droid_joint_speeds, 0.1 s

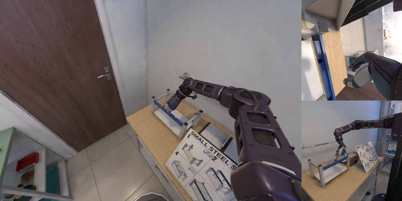R joints 88 46 -106 66 133 -68 -144, 562 -217 240, 48 23 -85, -71 66 -22, 29, tips 13 19 105, 18 60 105, 4 60 105, -11 60 102, -23 61 92. Torso joints 794. Base. Camera 137 -17 722, 73 -13 -67, -18 -98 0

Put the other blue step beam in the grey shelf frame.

[-0.01, -0.02, 0.01, -0.05, 0.01, -0.02, -0.02, 0.65, 0.000, 0.000, 0.000, 0.000, 0.000, 0.000, 0.000, 0.000, 0.000, 0.000, 0.000, 0.000, 0.000, 0.000, 0.000, 0.000, -0.219, -0.079, 0.20]
